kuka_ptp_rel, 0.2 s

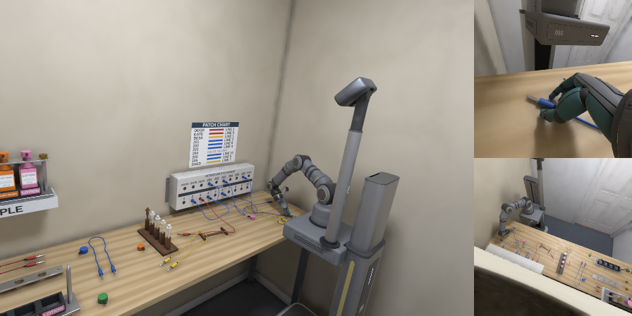R joints 19 64 5 79 -11 87 -132, 347 -132 14, -41 -42 -81, -72 70 0, 15, tips 13 20 104, 13 58 105, 5 37 62. Torso joints 578. Base. Camera -503 1244 777, 68 -68 -26, -68 -73 11

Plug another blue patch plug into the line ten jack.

GRIP(15.2)
